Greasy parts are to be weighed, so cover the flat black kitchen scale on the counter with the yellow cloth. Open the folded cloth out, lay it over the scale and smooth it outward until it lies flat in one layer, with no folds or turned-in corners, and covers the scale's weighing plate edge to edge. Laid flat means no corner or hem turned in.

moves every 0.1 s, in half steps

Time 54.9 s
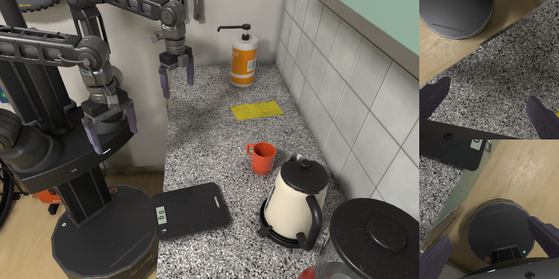C541 R433638406500600500434500425110e349564402 L472638477500600500566500575110e393562507

R498498501 L498498501
Le504502510
Le509504525
R497500499 Le513504532
L497500499e515506533
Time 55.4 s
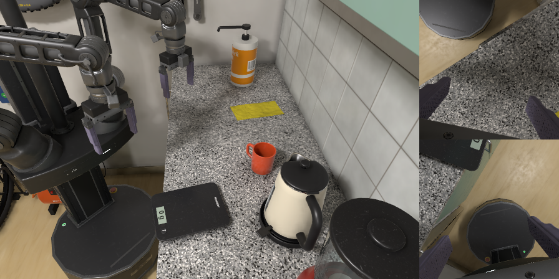C541 R433638406500600500434500425110e349564402 L472638478500600500566500575110e395563511

Le515506533
Le514508531
Le515508528
Le512506523
R498498501 L501500502501498497460
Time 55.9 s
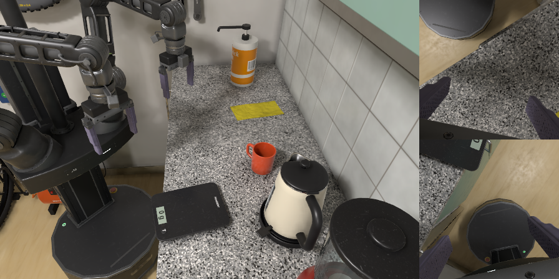C541 R433638406500600500434500425110e349564402 L472638478500600500566500575110e399565519

L510504505501492494460
L520508506502484492460
L532514511502478487500
L542518514501474483460
L544520515501472483460
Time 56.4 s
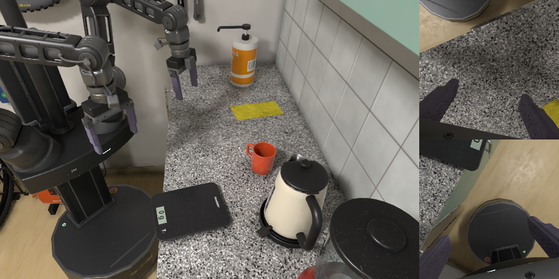C541 R433638406500600500434500425110e349564402 L481642481511599503550492587083e400564519

L544520515503470482460
L544518515503470482460
L543518516503470482460
L544518518503470482463
L545518517502470480500
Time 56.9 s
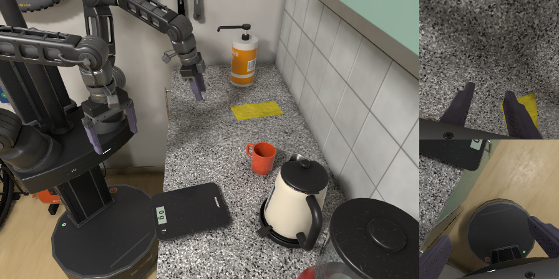C541 R433638406500600500434500425110e349564402 L494648485525596511520484597038e403563516

L545518517502470480500
L543518516503472482500
L543518516503472482500
L543518516503470482500
L542518519503470482500
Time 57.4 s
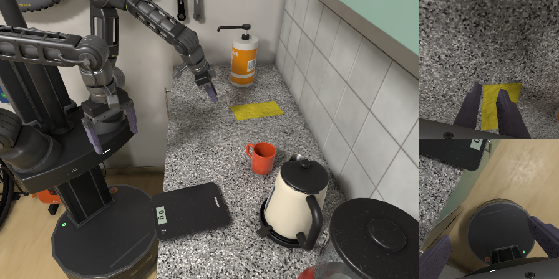C541 R433638406500600500434500425110e349564402 L507654490536590522489480597024e411563513

L542518519502470480500
L541516517502470480500
L541518517503470482500
L538522516503470482500
L535524516503470482500
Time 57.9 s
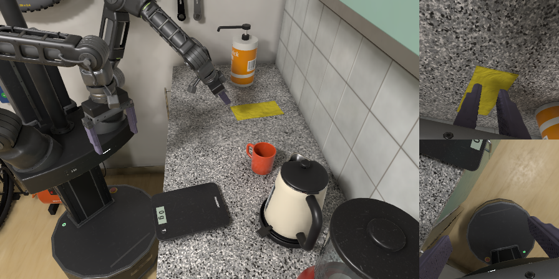C541 R433638406500600500434500425110e349564402 L519660495543583536458483589024e425566511

L534524517503470482500
L531528516502470480500
L530530514502470480500
L527532514503470482500
L524534513503470482500
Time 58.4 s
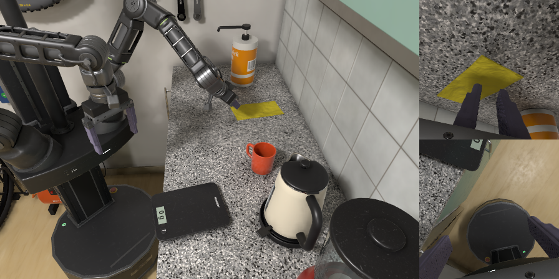C541 R433638406500600500434500425110e349564402 L528669499543574551432490572024e441573509

L524536513503472482500
L523534514503472482500
L519530512502474485500
L514522508502480487500
L508512505502488492500
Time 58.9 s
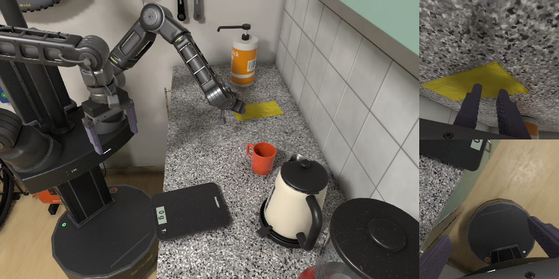C541 R433638406500600500434500425110e349564402 L534678502540567562416499554024e454583505

L501504502
hold
hold
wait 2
L496496500
hold
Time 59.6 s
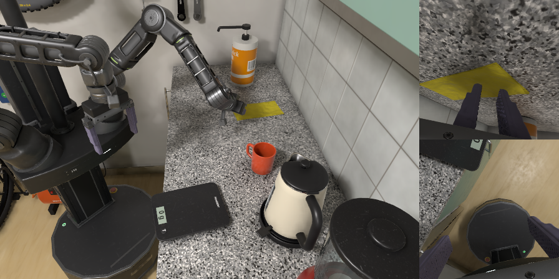C541 R433638406500600500434500425110e349564402 L534678502540567563416500554024e455583504

L497496499
L497496499
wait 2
L499500503
L500504504
L501506506
L501506506
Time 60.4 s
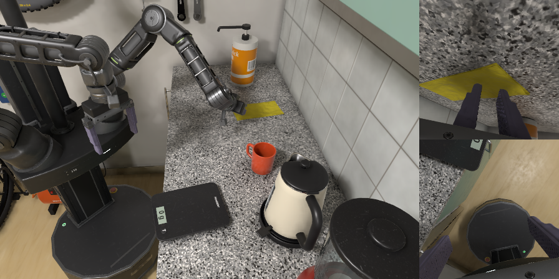C541 R433638406500600500434500425110e349564402 L535679503540567563416500554024e456584504

L500506507
L500506507
L501506506
L501504506
L499506503
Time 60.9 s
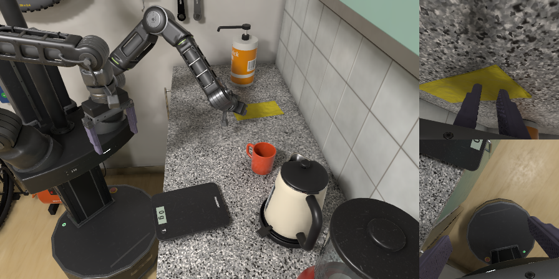C541 R433638406500600500434500425110e349564402 L536681505539567563416500554024e456585505

L498508501
L497508499
L497508499
L497508499
L498508501
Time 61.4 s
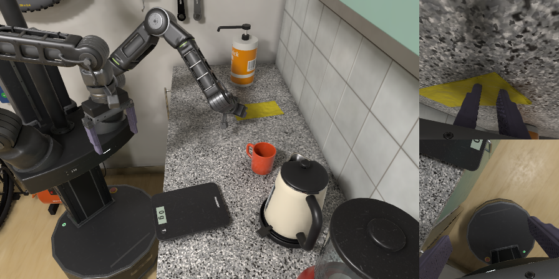C541 R433638406500600500434500425110e349564402 L536684505540567563416500554024e458586504

L497508499
L497508499
L497512499
L497498499
hold
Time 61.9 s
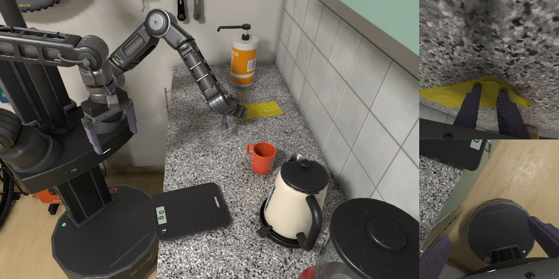C541 R433638406500600500434500425110e349564402 L536685505540567563416500554024e458587504

hold
hold
hold
hold
L497500502499502498500
L497500502499502498495
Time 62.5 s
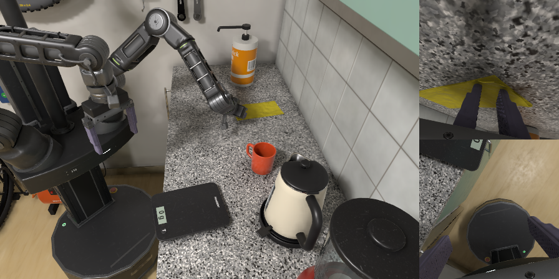C541 R433638406500600500434500425110e349564402 L536685505540567562416500554024e458586504

L498500501
L498500501500500500495
L498500501500500500495
L498500501498500501495
L498500501498500501495
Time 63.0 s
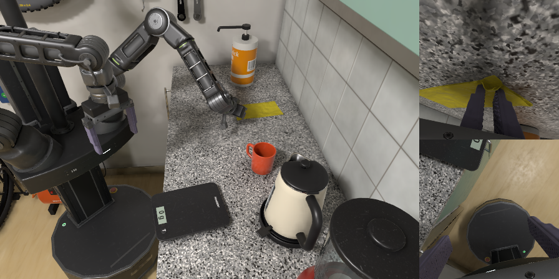C541 R433638406500600500434500425110e349564402 L536685505540567562416500554014e458586504

L497500499500500500495
L497500499500500500497
L499500498500500500497
hold
L498500501500500500497
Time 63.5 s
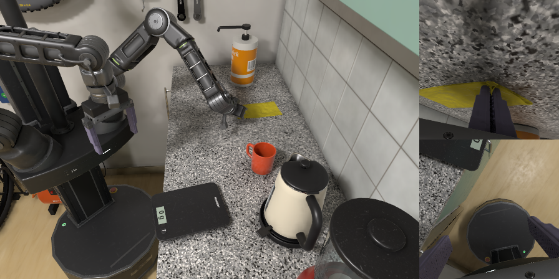C541 R433638406500600500434500425110e349564402 L536685505540567562416500554003e458586504

hold
hold
L497500499500500500504
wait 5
R502498503500496496460 L497486499493502500500
R508498509500492488460 L496470498488502500500
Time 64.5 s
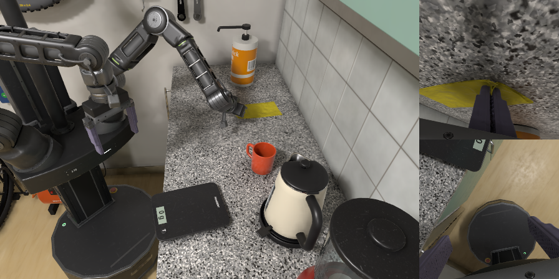C541 R434638407502600500436501423110e348564402 L536683505541569560416502555002e457585505

R513498513498488482460 L496448498486502499500
R518500515498484478500 L495434496481504500500
R523500519499482475460 L495422496477504500500
R524498520499480472460 L497414495474504500500
R525498522498478471460 L496414493472506501500
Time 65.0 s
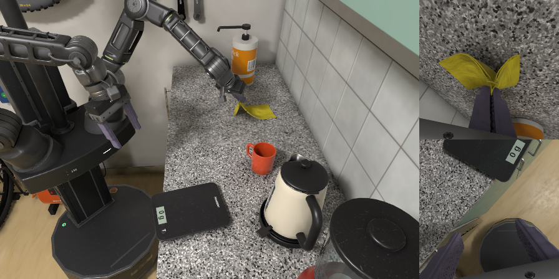C541 R441638412525597501451513414071e341563402 L536663504543579543419514556002e441574510

R525498522498480471460 L496412493472506501500
R525496522498480471460 L494412494474504500500
R526496524498478471466 L494414494474504500500
R527498528498478471500 L490418492472506501500
R529502529500480469500 L484422486472506501500
